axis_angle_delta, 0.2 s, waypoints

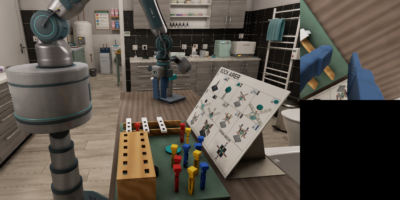R 475 -231 120, 0 0 -100, 94 35 0, 34. Base. Camera -20 -1060 413, 43 85 -31, 89 -46 -1

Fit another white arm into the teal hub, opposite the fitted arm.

position: -2.6 -4.9 -2.0; rotation: -0.04 -0.01 -1.00 16.6
base: 0.0 0.0 0.0
